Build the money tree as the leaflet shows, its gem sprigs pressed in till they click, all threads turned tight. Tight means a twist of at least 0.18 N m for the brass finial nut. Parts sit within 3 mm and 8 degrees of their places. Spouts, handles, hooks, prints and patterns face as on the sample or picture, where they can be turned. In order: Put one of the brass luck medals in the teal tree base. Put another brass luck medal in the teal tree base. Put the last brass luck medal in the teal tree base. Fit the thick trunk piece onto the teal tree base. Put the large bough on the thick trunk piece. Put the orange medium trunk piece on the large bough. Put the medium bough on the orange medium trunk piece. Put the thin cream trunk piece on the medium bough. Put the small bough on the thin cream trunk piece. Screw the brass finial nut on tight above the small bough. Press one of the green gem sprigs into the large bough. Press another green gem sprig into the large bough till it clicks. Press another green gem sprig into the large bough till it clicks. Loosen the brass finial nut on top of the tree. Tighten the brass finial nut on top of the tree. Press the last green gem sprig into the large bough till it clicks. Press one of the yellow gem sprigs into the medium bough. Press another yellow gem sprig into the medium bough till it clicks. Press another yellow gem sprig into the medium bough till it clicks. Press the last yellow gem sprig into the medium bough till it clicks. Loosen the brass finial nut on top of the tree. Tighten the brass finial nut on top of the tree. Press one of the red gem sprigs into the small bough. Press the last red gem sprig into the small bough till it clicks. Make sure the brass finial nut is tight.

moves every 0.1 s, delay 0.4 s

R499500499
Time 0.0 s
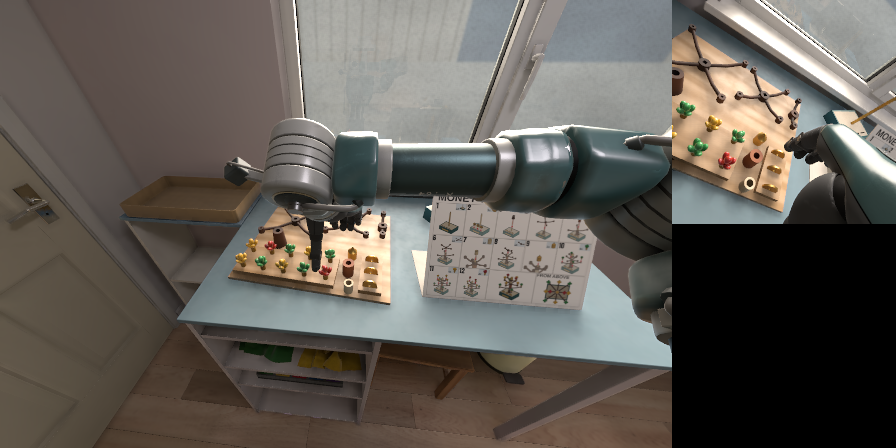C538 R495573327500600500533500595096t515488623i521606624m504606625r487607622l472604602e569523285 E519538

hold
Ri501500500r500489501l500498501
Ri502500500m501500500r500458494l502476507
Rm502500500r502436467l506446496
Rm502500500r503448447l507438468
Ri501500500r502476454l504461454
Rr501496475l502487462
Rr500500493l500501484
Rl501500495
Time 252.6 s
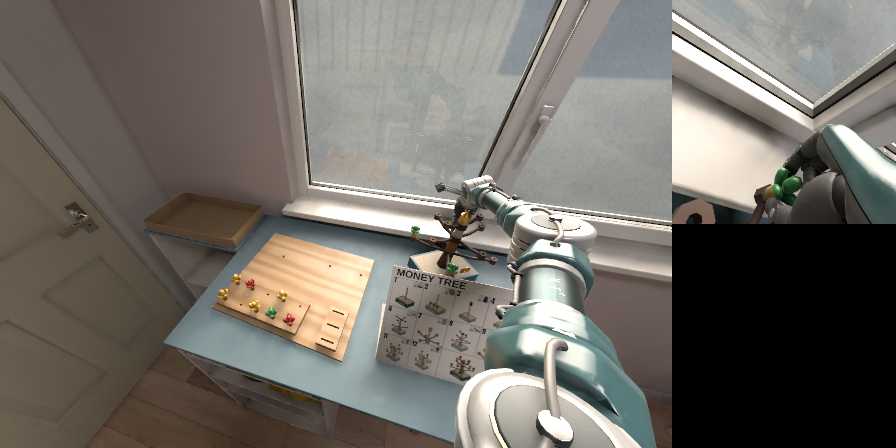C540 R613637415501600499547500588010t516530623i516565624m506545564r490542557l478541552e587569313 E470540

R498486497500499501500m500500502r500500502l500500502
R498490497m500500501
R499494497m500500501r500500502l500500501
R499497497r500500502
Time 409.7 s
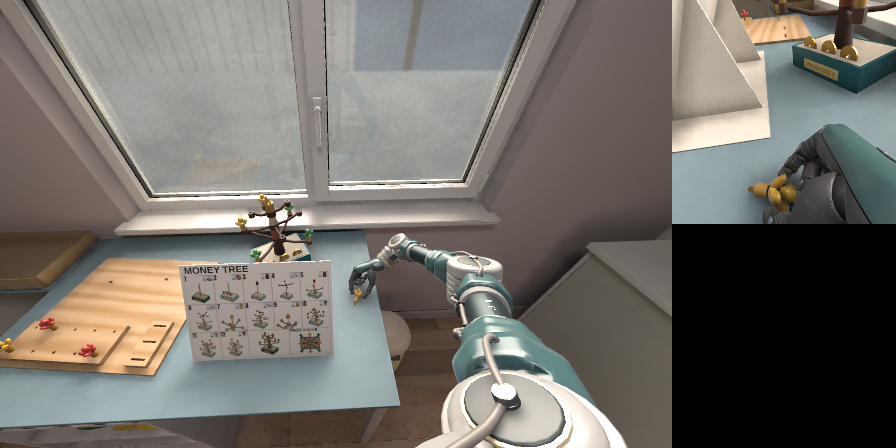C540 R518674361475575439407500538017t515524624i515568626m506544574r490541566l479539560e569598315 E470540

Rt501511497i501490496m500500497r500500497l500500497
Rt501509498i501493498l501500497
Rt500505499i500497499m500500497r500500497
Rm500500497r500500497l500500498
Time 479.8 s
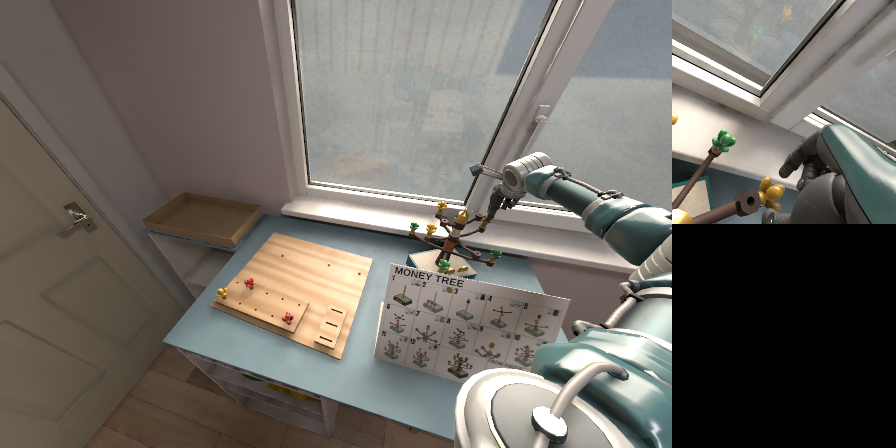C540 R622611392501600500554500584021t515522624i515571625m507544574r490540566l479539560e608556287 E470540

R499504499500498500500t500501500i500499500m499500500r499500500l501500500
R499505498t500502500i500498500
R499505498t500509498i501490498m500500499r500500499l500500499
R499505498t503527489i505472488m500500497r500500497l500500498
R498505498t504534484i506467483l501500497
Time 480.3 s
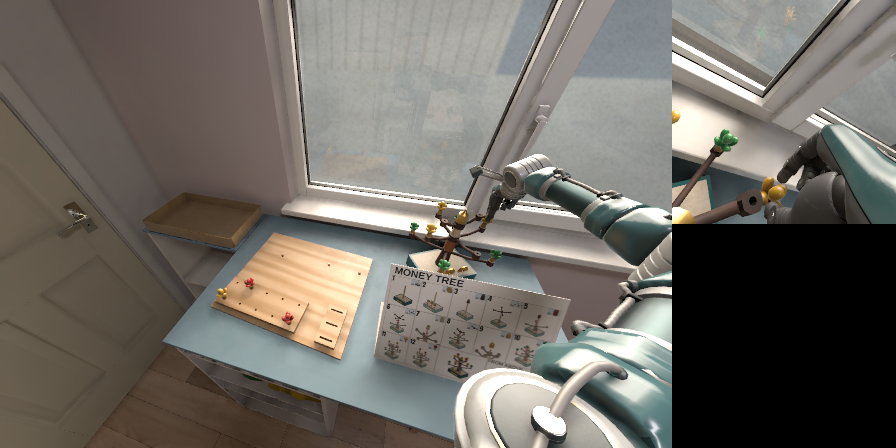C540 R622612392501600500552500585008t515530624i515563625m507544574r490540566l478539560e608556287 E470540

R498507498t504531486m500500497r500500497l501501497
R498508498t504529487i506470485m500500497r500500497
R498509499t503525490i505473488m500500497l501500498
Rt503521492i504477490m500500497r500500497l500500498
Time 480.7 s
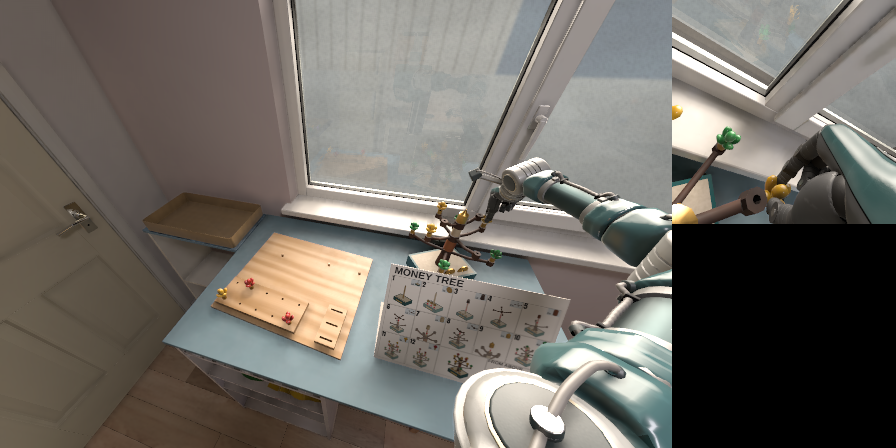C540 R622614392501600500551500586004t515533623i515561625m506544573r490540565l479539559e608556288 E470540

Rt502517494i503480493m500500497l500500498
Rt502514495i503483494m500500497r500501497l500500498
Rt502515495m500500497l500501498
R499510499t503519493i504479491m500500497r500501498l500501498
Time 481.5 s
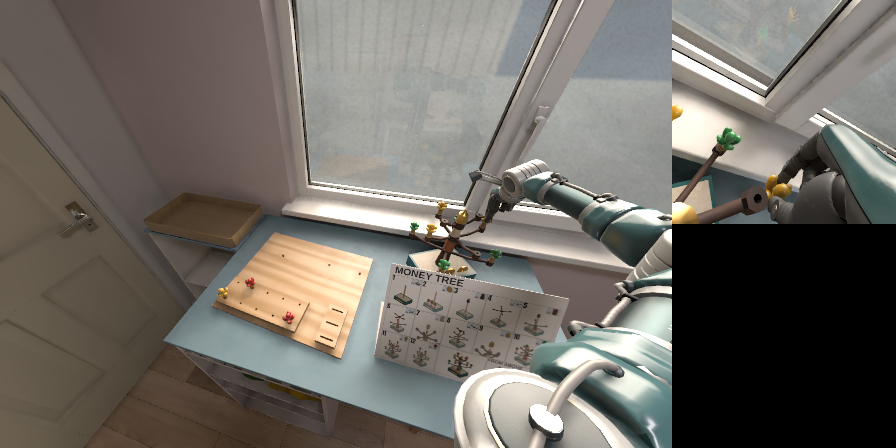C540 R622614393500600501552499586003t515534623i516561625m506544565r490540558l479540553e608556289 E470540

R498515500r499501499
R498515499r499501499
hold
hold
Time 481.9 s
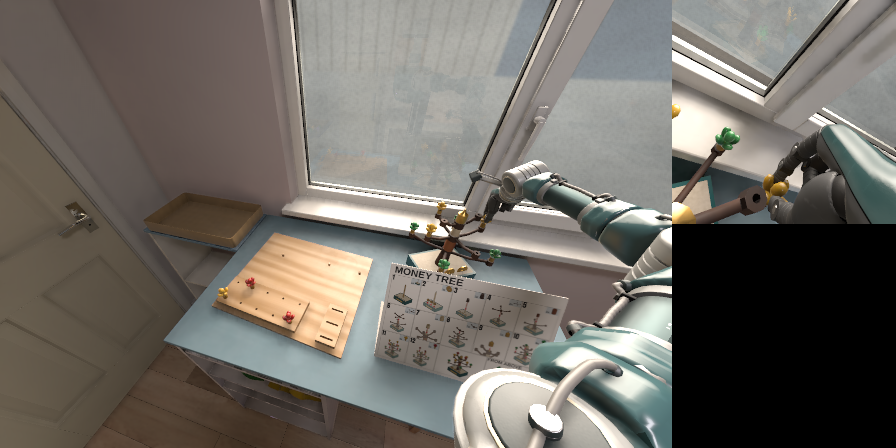C540 R623615394500600502552499586003t514535623i520560625m506545563r490541557l478541552e608557290 E470540

R498512499498506499500
R498509499498513499500
R498506499498517499500
R498504498498516499500
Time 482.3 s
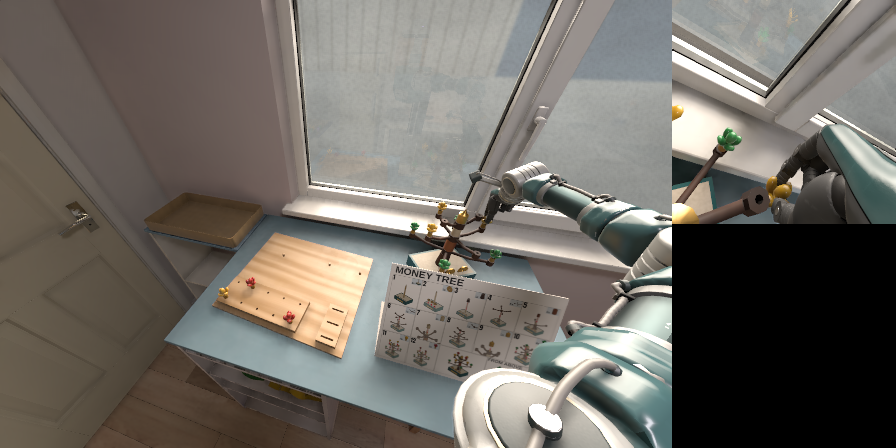C540 R623615394500600502552498586003t511534622i517560625m506545562r490542556l478542551e608557290 E470540

R499503498499510499500t509524491i503475488r500501500
hold
R499503497499502500500t511523492i502476489
Rt512522492i503477490
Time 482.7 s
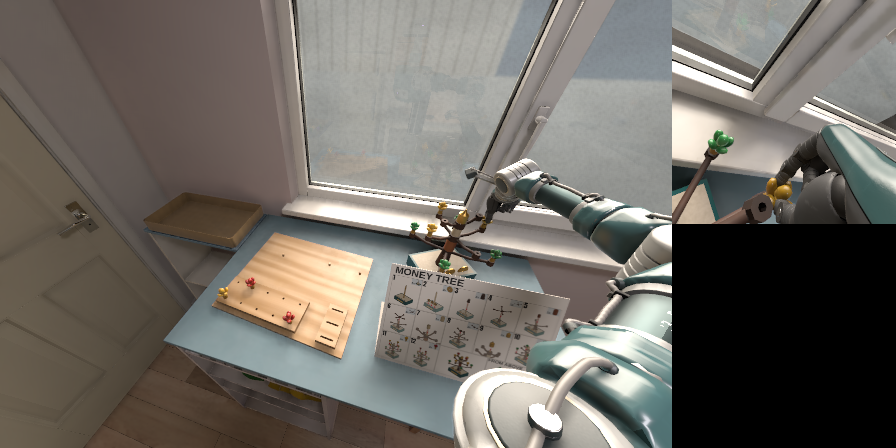C540 R622615394500600501566499575003t508535622i518560625m506545562r490542556l478542551e607557290 E470540

Rt511521493i502478490
R498503498499505499500t509520493
R500501498499509499500t512520493i503479491
R499500498499511500500t512519494
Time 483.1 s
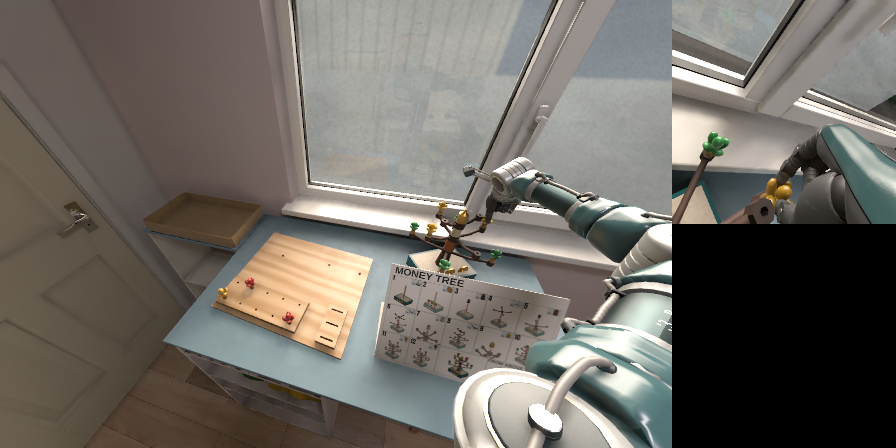C540 R622615393500600501571499571002t508535622i519560625m506545562r490543556l478542551e607558291 E470540

R499500498499511500500i502480492
R499500498499507499500t512520493i501478491
hold
Ri501479491
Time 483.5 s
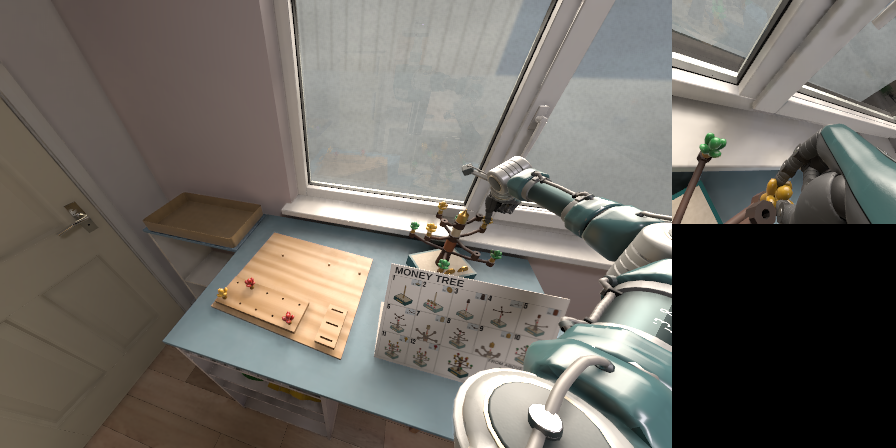C540 R622615393500600501575499567003t507535622i518560625m506545562r490543556l478542551e606558292 E470540

R499500498t514519494i502481492
R499500498500502500500t513517495i501482493
R498500499500501500500t510516495i498483493
Rt510515496i498484494
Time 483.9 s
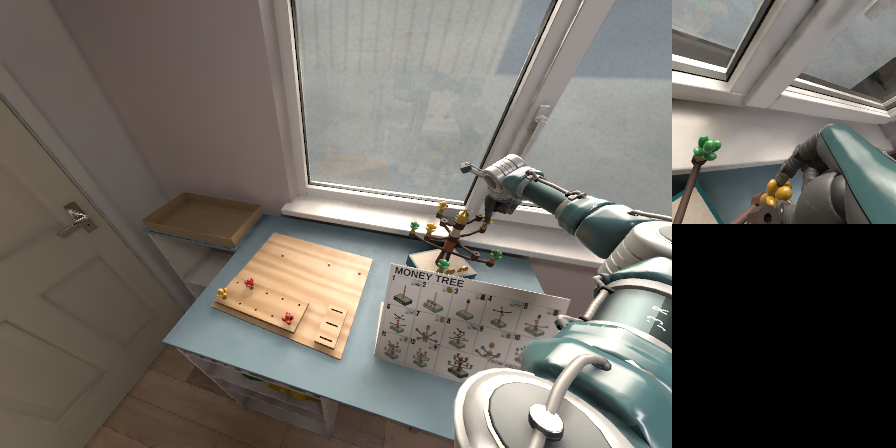C540 R622615392500600500580500559002t506535622i518559625m506545562r490543556l478542551e605559293 E470540

R498500499500498500500t511514496i499485494
R498500499500495500500i500486495
R498500499499494500500t513513497i500487495
R498501500499494499500t512512497
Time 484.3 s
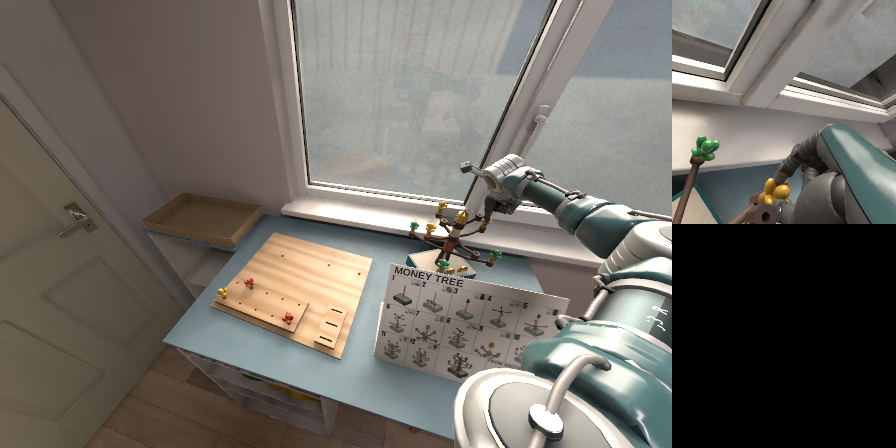C540 R622615392500600500581500559002t508535622i519559625m506545562r490543556l478542551e605559293 E470540

R498501500500496499500i500488496
hold
hold
hold
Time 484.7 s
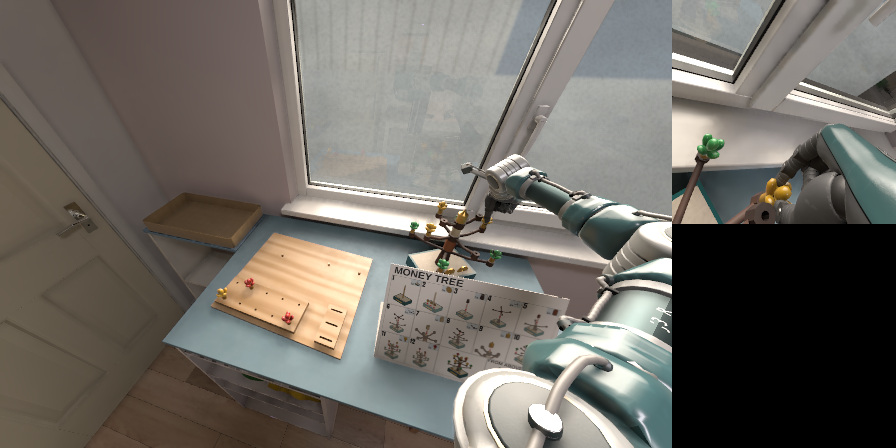C540 R622615393500600500576500565003t508534623i517560625m506545562r490543556l478542551e605558292 E470540

R499501500499497500500
R499501500499493500500
R498501500500491500500
R498501500500492500500
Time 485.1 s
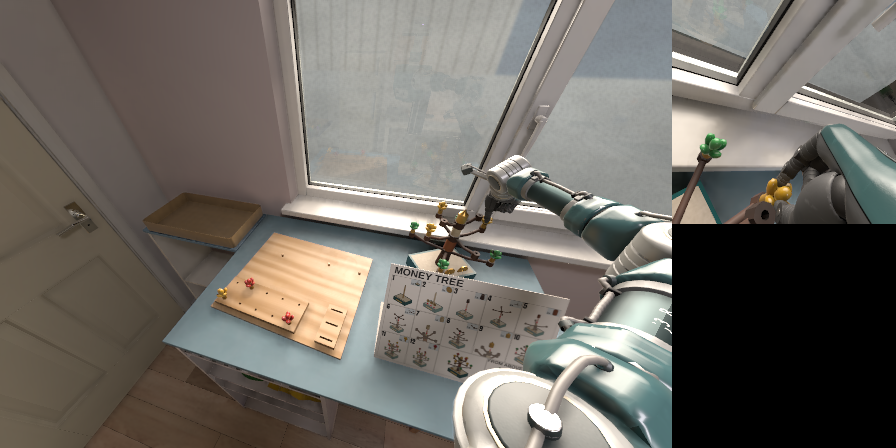C540 R622615393501600501574499567004t508534623i516560625m506545562r490543556l478542551e606558292 E470540

R498501501500495500500
Rt507513496i502488496
hold
hold
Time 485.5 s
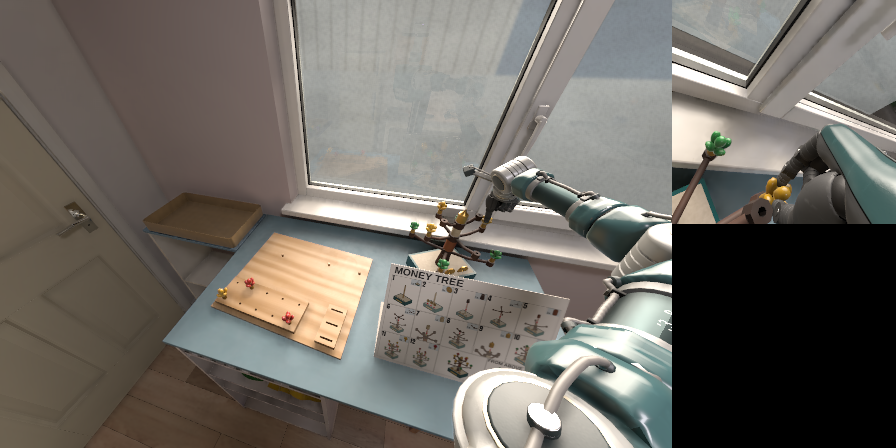C540 R622615393500600500568500573004t510533623i516560625m506545562r490543556l478542551e606557291 E470540

R498501500500498500500t506514496i502487495
R498501501500496500500t505515496i502486495
hold
Rt504516495i502485495
hold
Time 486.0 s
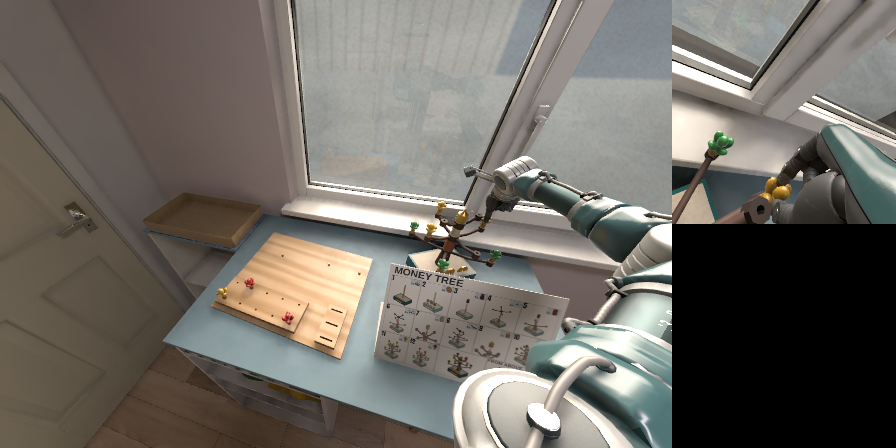C540 R622614393500600500565500576004t512533623i516560625m506545562r490543556l478542551e606557291 E470540

hold
R498501500500497500500t502508498i501493498
R498500500500495500500t501500500i500500499
R498500499500494500500t500499500i500501500
R498499499500494500500t499498500i500502500
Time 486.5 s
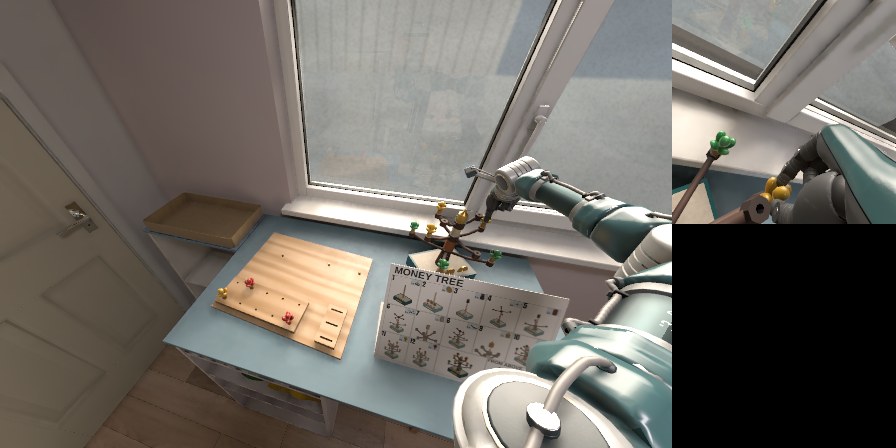C540 R622614394500600500562500578004t512533624i516559625m506545562r490543556l478542551e607557290 E470540

Rt499498500i500502500
R498499499t499497500i500502500
Rt501491500i500509500m500499504r500498503l501498502
R499497498t502484500i500516500r500497504l501498503
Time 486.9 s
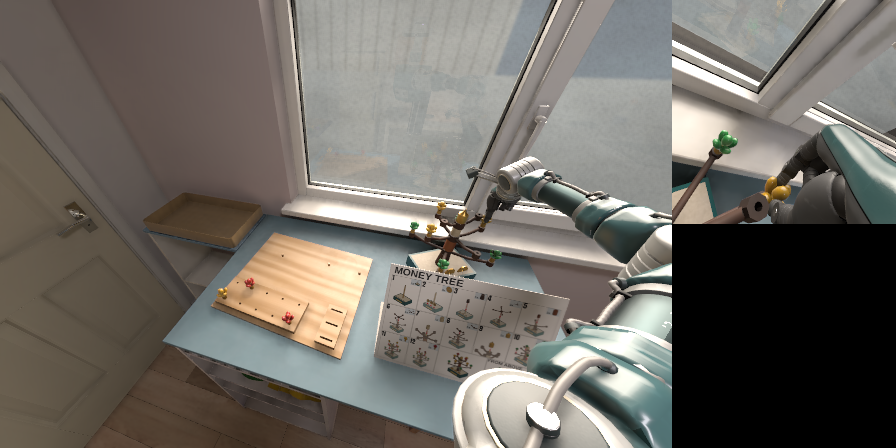C540 R622614393500600500558500582006t513532624i515561625m506545562r490543556l478542551e607557289 E470540

R499487498t504482500i500516500m500499508r500498506l501498506
R498474498t503490500i500508500m500499507
R494461497500498500500t501499500i500501500m500500506l500499503
R487453496500497500500i500498500m500500504r500500502l500500502
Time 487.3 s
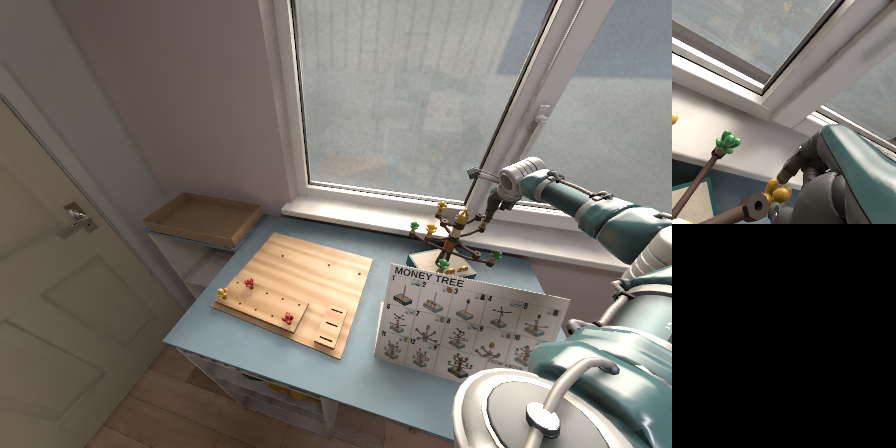C540 R622614393500600500555500583012t512528624i515565625m506545563r490542556l478541551e607556289 E470540

R473456494500496500500t500503500r500500502l500500502
R460466492500496500500r500500502
R451479491500496500500r500500502l501500502
R446489490500495500500r500500502
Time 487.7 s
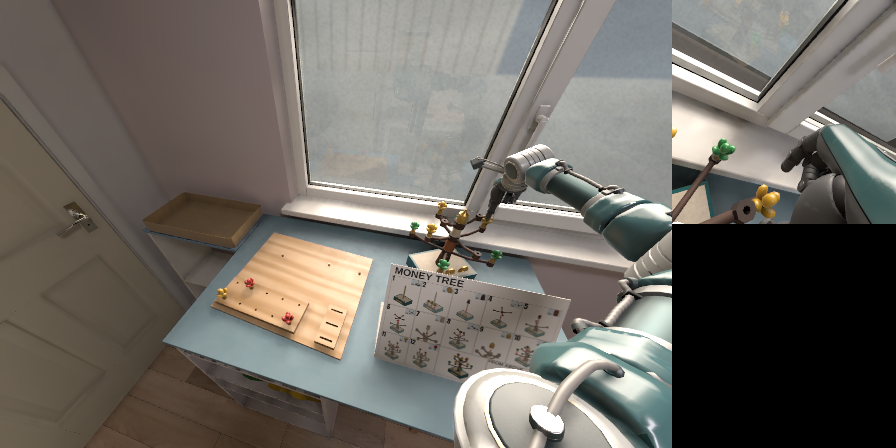C540 R621607393500600500555500584033t515513624i515579625m506543571r490540562l479539557e608556287 E470540

R444497490500495500500
R444503489500495500500
R444507489500495500500
R445509489500495500500
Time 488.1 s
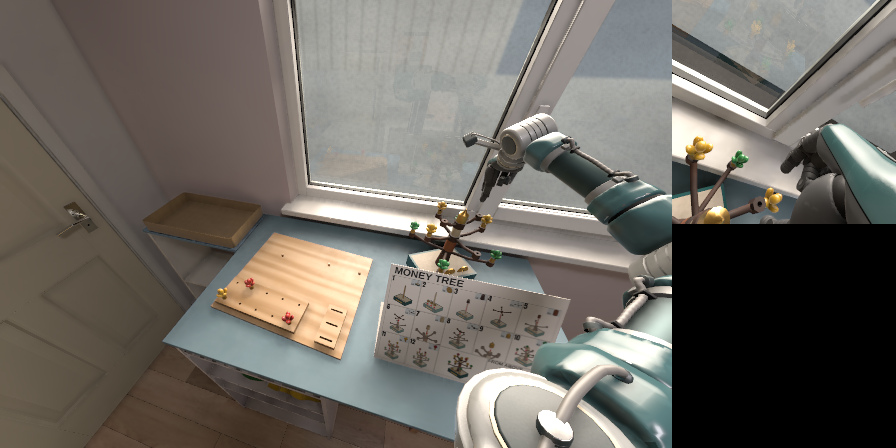C540 R608590391501600501550499587030t515516624i515578625m506543574r490540564l478539559e608555287 E470540

R445511489500494500500
R446512489500494500500
R446514489500494500500
R447515489500495500500
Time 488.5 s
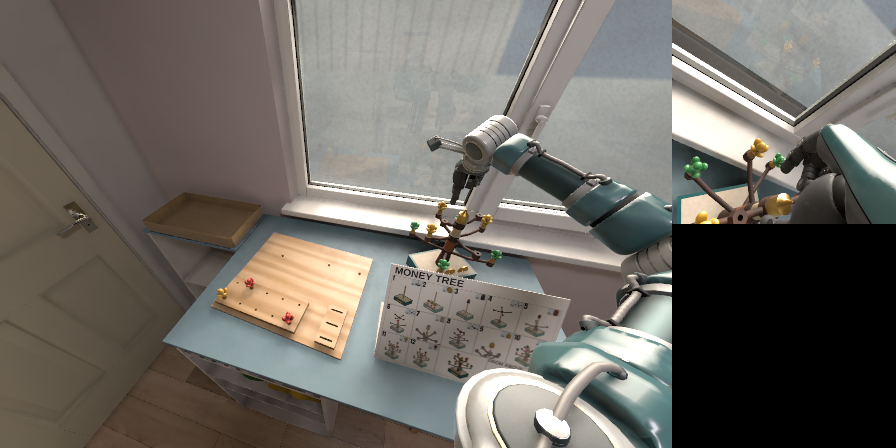C540 R584589387501600501543499590030t515516624i515578625m506543574r490540566l479539560e607556289 E470540

R447515489500495500500
R446515489500494500500
R446516489500494500500e481510523
R447517489500494500500
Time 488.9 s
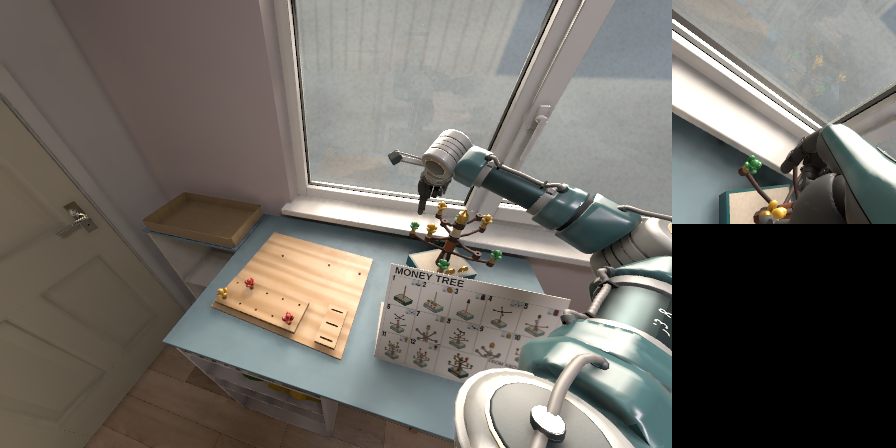C540 R558595382502600501535498594029t515516624i515578625m506543574r490540566l479539560e603559296 E470540

R447515489500494500500
R447516489500494500500
R447516489500494500500
R447517489500494500500
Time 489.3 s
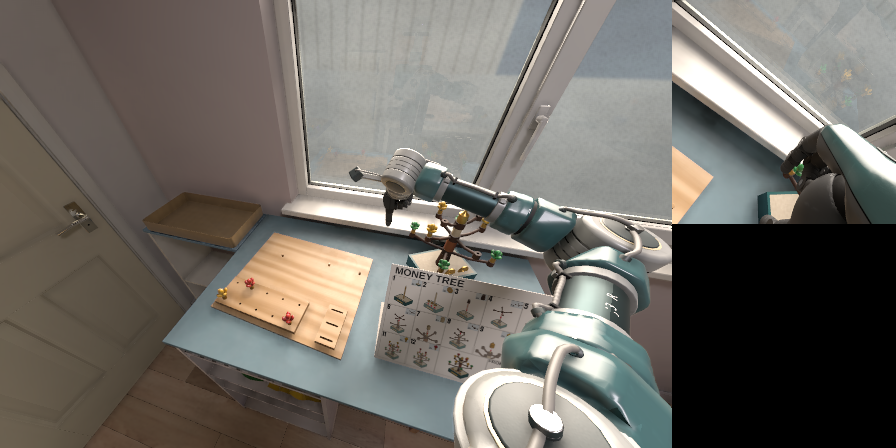C540 R535603378502600502527498596029t515516624i515578625m506543574r490540566l479539560e596564305 E470540

R447516489500494500500
R447516489500494500500e462512519
R447516489500494500500
R447515489501494500500
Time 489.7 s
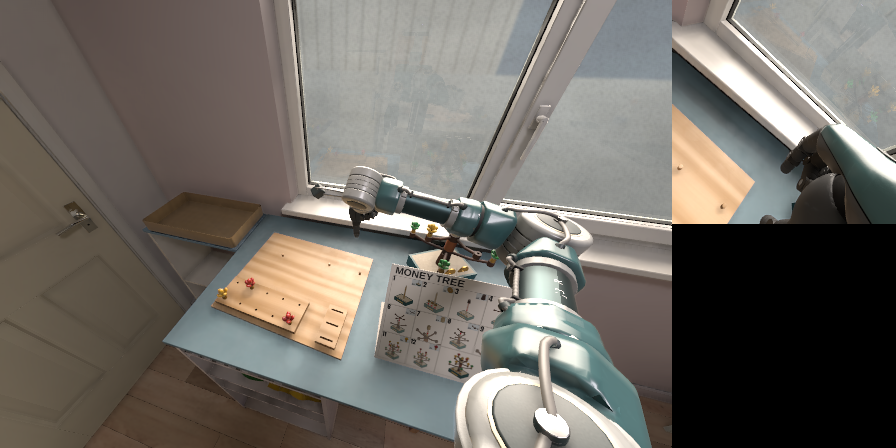C540 R512610374502600502518498598029t515516624i515578625m506543574r490540566l479539560e583570316 E470540

R448516488501495500500
R448516489500495500500
R448516489500494500500e457511507
R447516489501494500500e456509505
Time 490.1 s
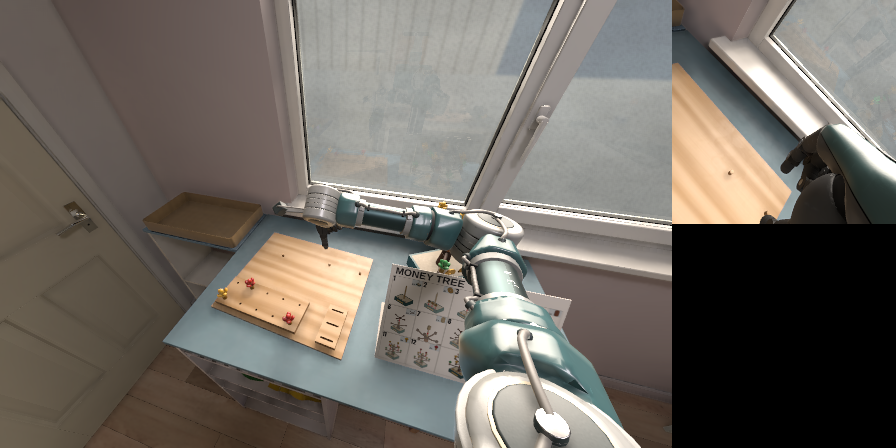C540 R489617370503600502509498600029t515516624i515578625m506543574r490540566l479539560e567577325 E470540

R447516489501495500500e455509502
R448517489501495500500e455510499
R448518489500495500500e455509496
R448518489500495500500e454509493
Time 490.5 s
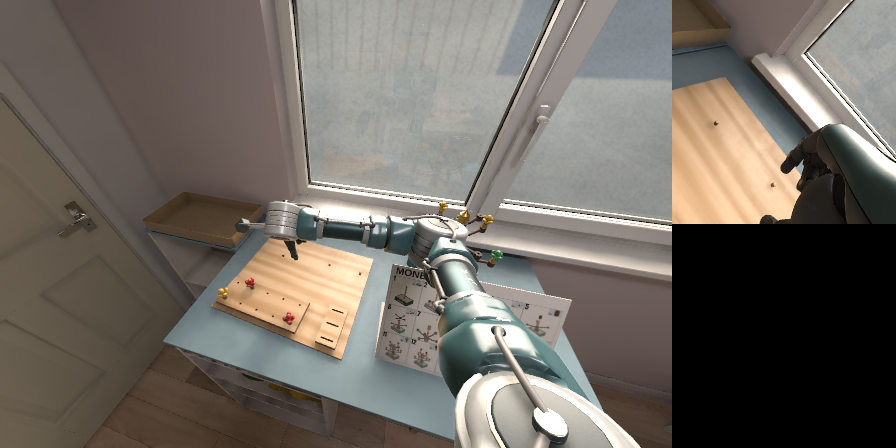C540 R467624366503600502501498600029t515516624i515578625m506543574r490540566l479539560e548583329 E470540

R448518489501495500500e454508490
R449519489501495500500e454507487
R450520489501495500500e454506484
R452521489501495501500e455505482
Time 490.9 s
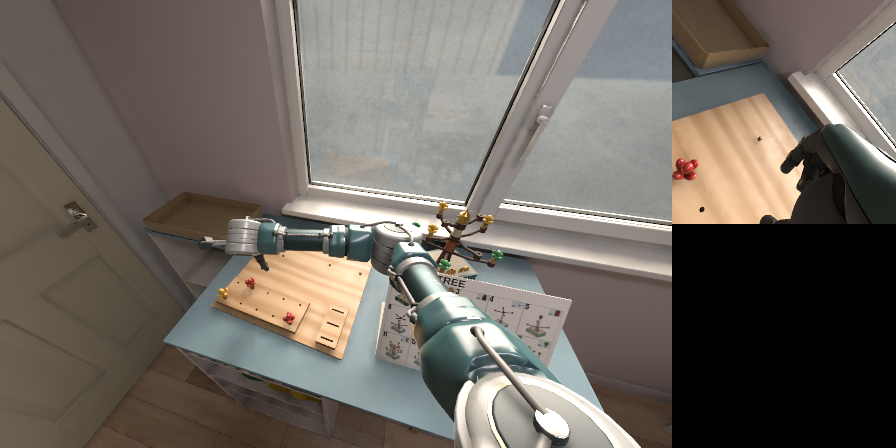C540 R444632362503600502493498600029t515516624i515578625m506543574r490540566l479539560e528587329 E470540

R456522490501496501500
R462522492501497500500
R473522494500497500500
R484520496e481502486
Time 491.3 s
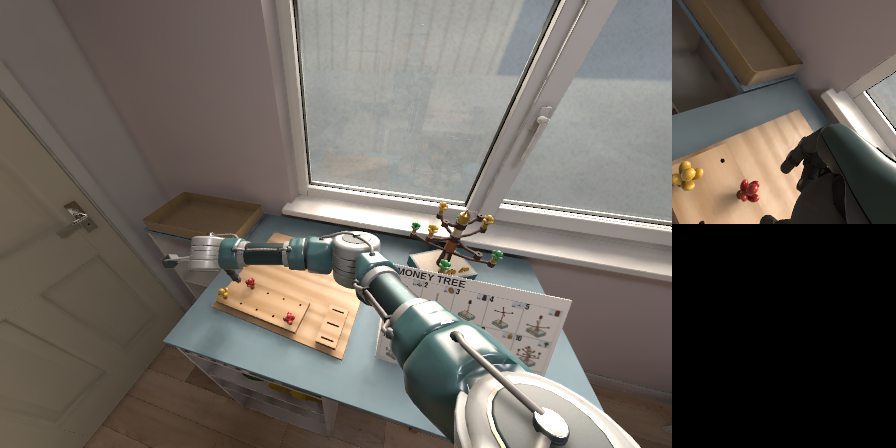C540 R422641358504600503486498599029t515516624i515578625m506543574r490540566l479539560e507590324 E470540

R495512498501499501500e490499495
R499503499e497499498
hold
hold
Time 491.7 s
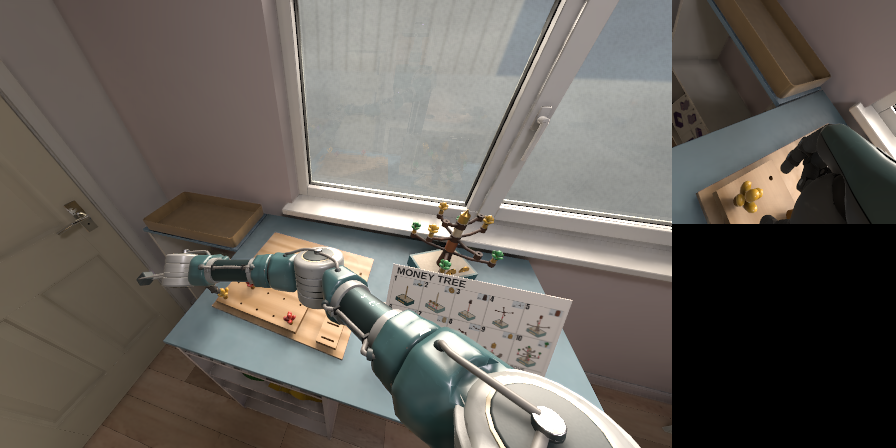C540 R405651355504600503480498598029t515516624i515578625m506543574r490540566l479539560e491592315 E470540

hold
hold
R501500499
R502500499
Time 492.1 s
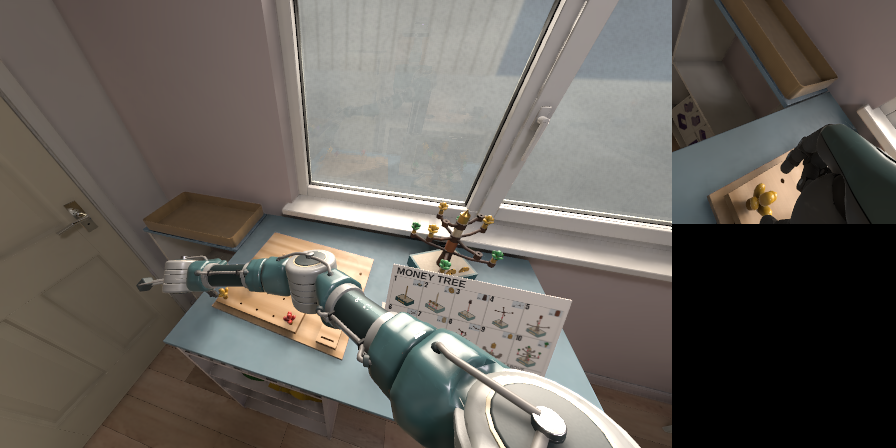C540 R403654355503600504479497598029t515516624i515578625m506543574r490540566l479539560e489592313 E470540

hold
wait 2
R500507499t500504500i500495500
R501514499500501500500
R501518498t500504500i500495500
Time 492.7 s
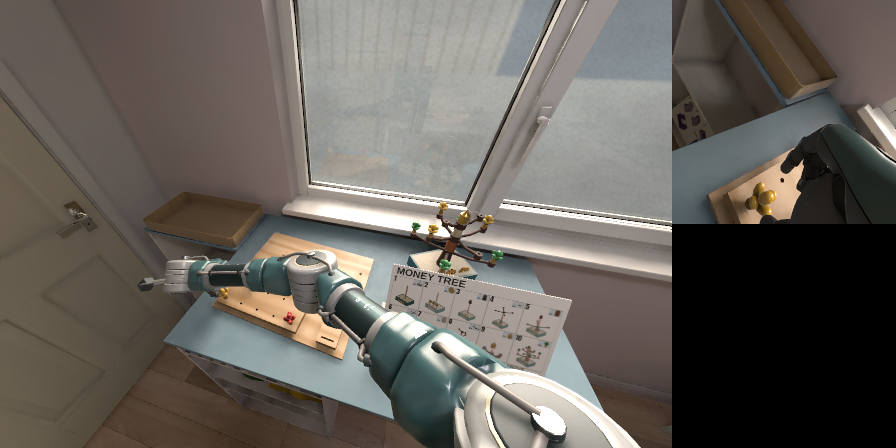C540 R404654355503600504479497598029t515516624i515578625m506543574r490540566l479539560e489592314 E470540

R500517498t500504500i500495500
R500513498500500500500i500495500
R501508498t500503500i500495500
R500504499t500503500i500495500
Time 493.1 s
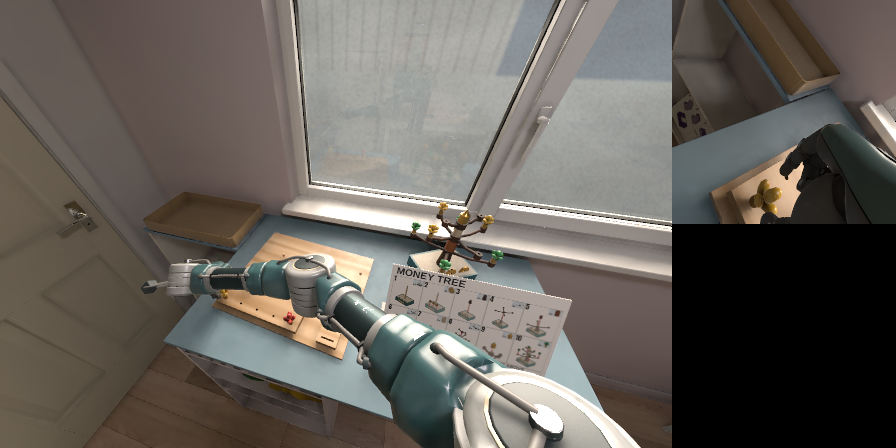C540 R404658355503600504480497598024t515519624i515573625m506543574r490540566l479539560e489593312 E470540

R500502499t500503500i500495500
Rt500503500i500495500
Rt499504500i500495500
Rt500499500i500498499
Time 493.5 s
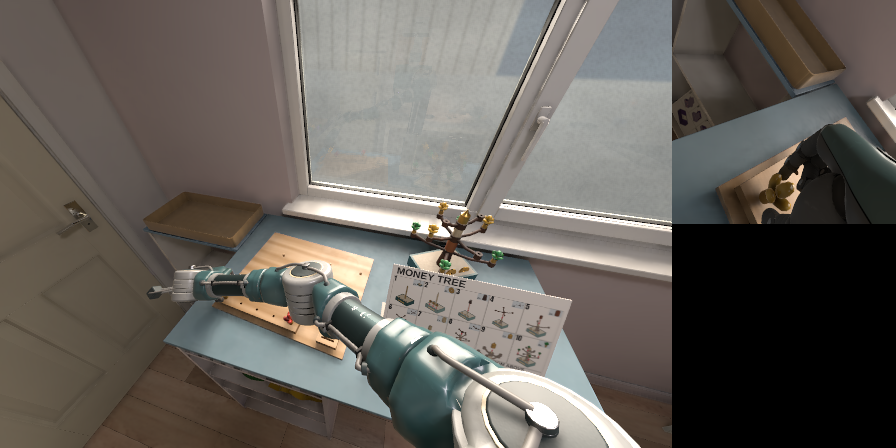C540 R404664355503600503481497598018t515522624i515568626m506543574r490540566l479539560e488596310 E470540

Rt500504499i500494498r500500499l500500499
R500498498t501509498i501490497m500500497r500500497l500500497
R500490498t501516496i502486496
R501481499t501516496m500500497r500500497l501500497
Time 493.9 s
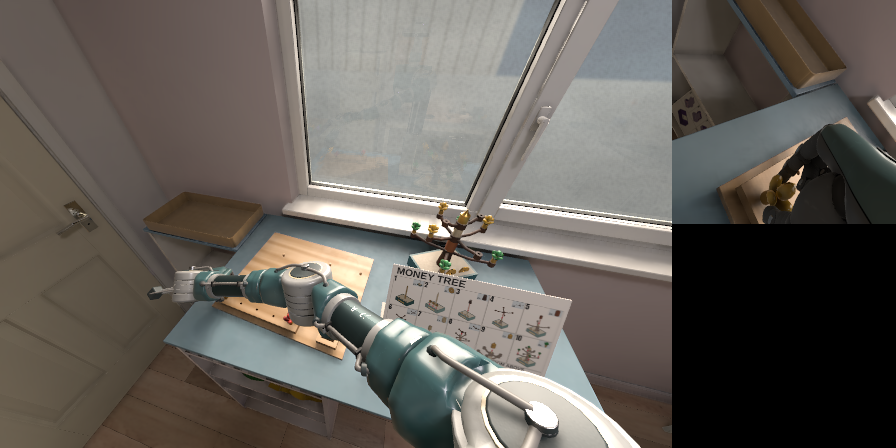C540 R404664355503600503480497598014t515525624i515564626m506543574r490540566l479539560e487596310 E470540

R508472499500501500500t501516496i502486495m500500497r500500497l501501497
R517468499500503500500m500500497
R527470500499504500500t502516496i503485495m500500497r500500497l500500498e527490522
R534475501499504500500m500500497r500501497l500500498e533491522
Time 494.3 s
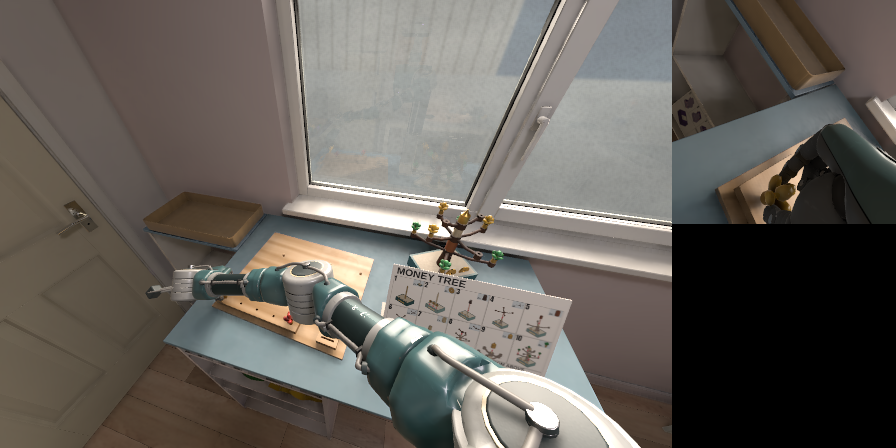C540 R404661355503600504480497598011t515526624i515561625m507543571r490540563l479539557e488596310 E470540

R541478501500504500500m500500497l500500498e538492521
R545479501500504500500m500500497r500501497l500501498e541495518
R549480501499505499500e544496515
R551482500499506499500m500501497r500501498l500501498e545496512
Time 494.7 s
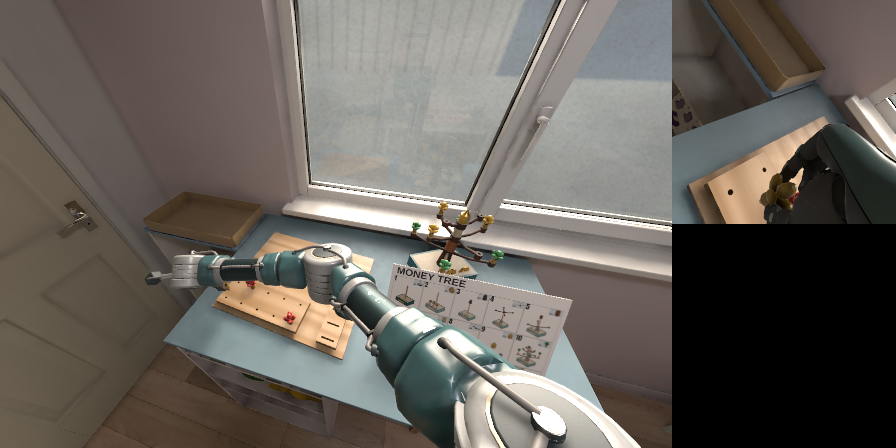C540 R413649355503600503485497599010t515527624i516561625m507544568r490540560l479540555e497592318 E470540

R551483500500506500500e545494510
R552485501499505500500
R552485501499506499500t502516496r499501499l500501500
R553486501499506499500
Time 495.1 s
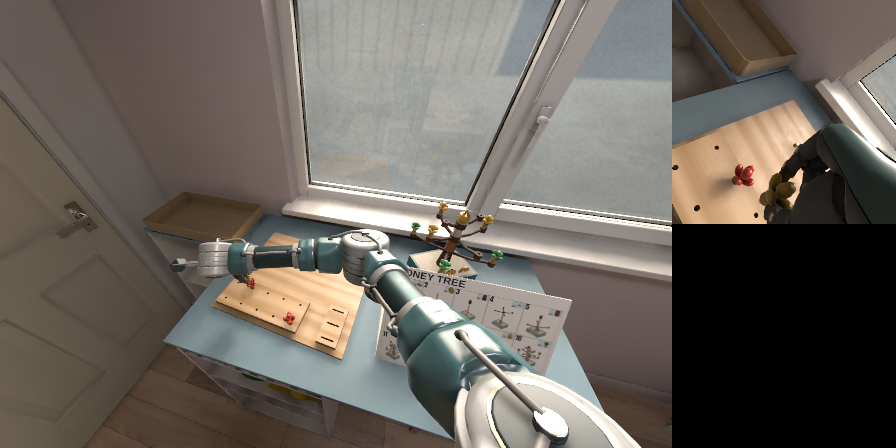C540 R433640356503600503491497600010t515527624i517561625m507544565r490541557l478540552e515590326 E470540

R553487501500506500500
R553487501500506500500e547489496
R553488500499506499500e546486494
R552488501499506499500e546486491
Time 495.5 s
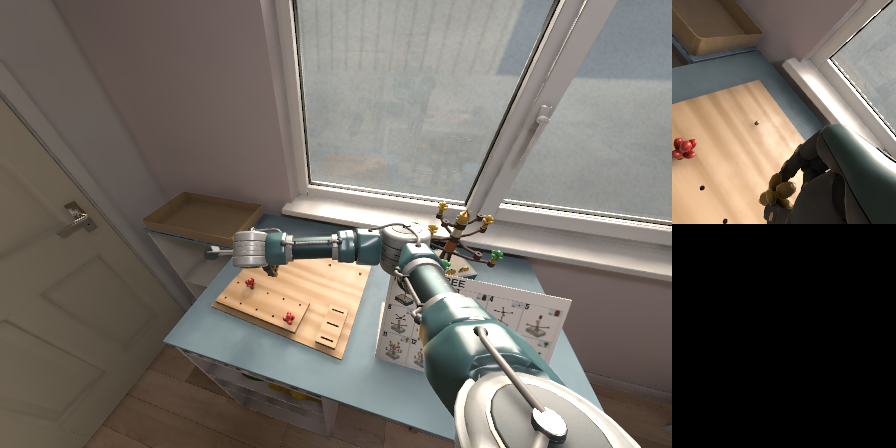C540 R455633357503600502500498600010t515527624i517561625m507545563r490542556l478541551e535587329 E470540

R552488501500507500500t502510497i500490497
R553488501500507500500t502508498i500492498r500501500
R553487501499506500500t502506499i500494499
R552487500499506500500t501506499
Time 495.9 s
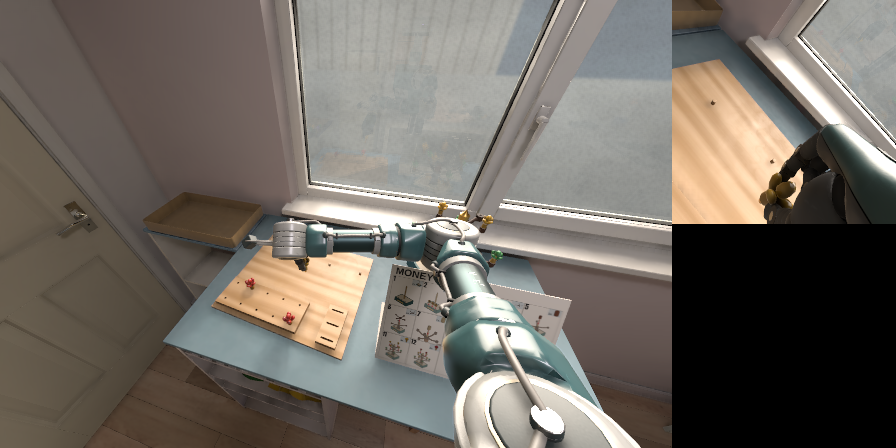C540 R478628358503600502509498600010t516528624i517561625m507545563r489543556l478542551e556583327 E470540

R552488500500506500500
R552488501500506499500t500506499m500500501
R553487501500506499500
R553487501500507500500
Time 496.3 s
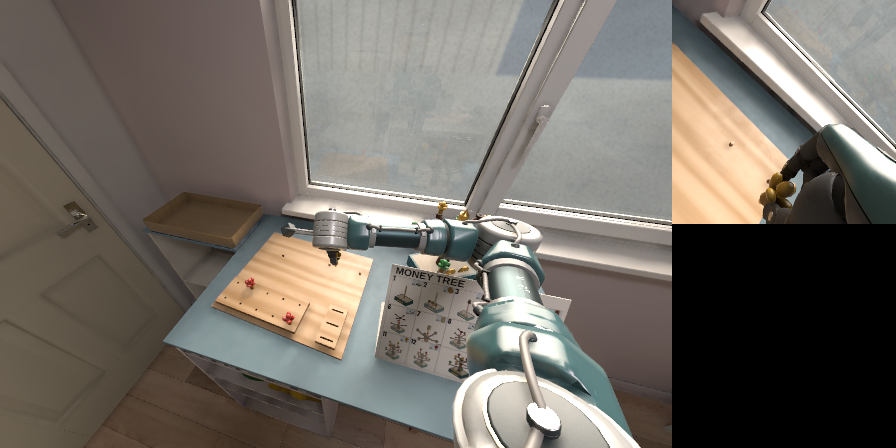C540 R501623359502600501518499598011t517527624i515562626m507545563r490543556l478542551e576577320 E470540

R553488500500507500500
R553488500499506500500
R553488501499506500500
R553488501500506500500
